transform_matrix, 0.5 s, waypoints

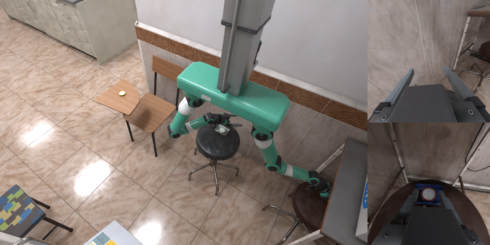R 112 -751 565, 6 -82 -57, -100 -7 0, 53. L 247 -8 696, 70 -58 -41, -64 -77 0, 80. Base. Camera -732 -248 1880, 50 36 -79, 57 -82 -2
right matrix: 0.043 -0.997 0.060 0.112 -0.571 -0.074 -0.818 -0.751 0.820 0.001 -0.573 0.565; gripper: 0.053
left matrix: 0.311 -0.641 0.702 0.247 -0.262 -0.768 -0.584 -0.008 0.913 -0.003 -0.407 0.696; gripper: 0.080
base: 0.000 0.000 0.000

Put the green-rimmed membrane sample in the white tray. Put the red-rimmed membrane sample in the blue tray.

right matrix: 0.048 -0.997 0.067 0.110 -0.562 -0.083 -0.823 -0.630 0.826 0.002 -0.564 0.581; gripper: 0.080
left matrix: 0.311 -0.641 0.702 0.247 -0.263 -0.767 -0.585 -0.007 0.913 -0.002 -0.407 0.696
base: 0.000 0.000 0.001
